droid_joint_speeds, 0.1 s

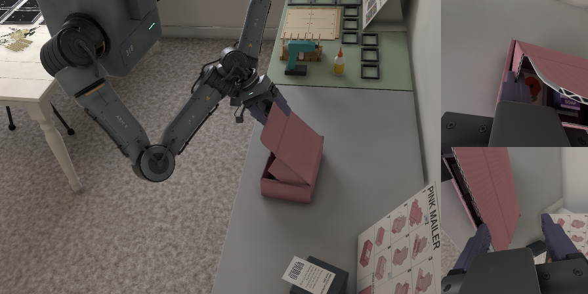R joints 33 13 -64 114 26 -102 -53, 476 11 259, 56 1 -83, 83 2 56, 76. L joints 80 29 -135 113 -7 -77 141, 478 135 125, 81 4 -59, 9 -99 6, 2. Torso joints 609. Base. Camera 779 -989 1131, -32 65 -68, 93 35 -10

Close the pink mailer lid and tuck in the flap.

[-0.02, 0.01, -0.01, -0.01, 0.00, 0.03, 0.01, 0.19, 0.00, 0.00, 0.00, 0.00, 0.00, 0.00, 0.00, 1.00, -0.001, 0.000, 0.000, 0.00]
